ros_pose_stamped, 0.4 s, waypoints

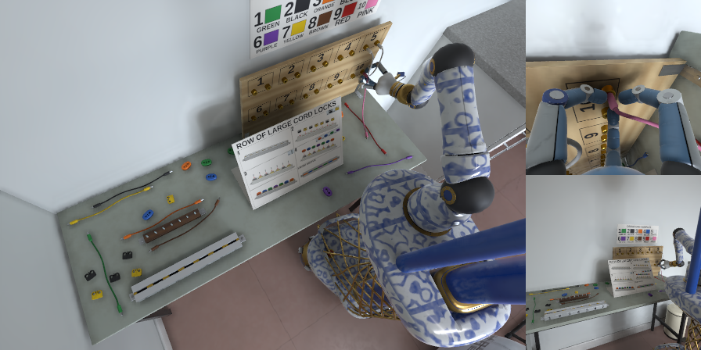R 677 -94 135, 88 35 -31, -43 33 -84, 19, tips 0 -18 132, 15 8 132, -14 8 132. Base. Camera -18 605 1016, 38 -16 -91, -29 -96 4
pose: {position: {x: 0.6771, y: -0.0944, z: 0.1354}, orientation: {x: -0.542, y: 0.602, z: -0.206, w: 0.549}}
gripper: {position: 0.0185}
thumb: {thumb_x: 0.0000, thumb_y: -0.0184, thumb_z: 0.1320}
index: {index_x: 0.0146, index_y: 0.0083, index_z: 0.1317}
middle: {middle_x: -0.0144, middle_y: 0.0083, middle_z: 0.1317}
base: {forward: 0.0000, left: 0.0000, turn_left: 0.000}

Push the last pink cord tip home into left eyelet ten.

pose: {position: {x: 0.6555, y: -0.1000, z: 0.1347}, orientation: {x: -0.542, y: 0.602, z: -0.206, w: 0.549}}
gripper: {position: 0.0257}
thumb: {thumb_x: 0.0000, thumb_y: -0.0209, thumb_z: 0.1323}
index: {index_x: 0.0188, index_y: 0.0108, index_z: 0.1327}
middle: {middle_x: -0.0178, middle_y: 0.0102, middle_z: 0.1322}
base: {forward: -0.0002, left: 0.0000, turn_left: -0.001}
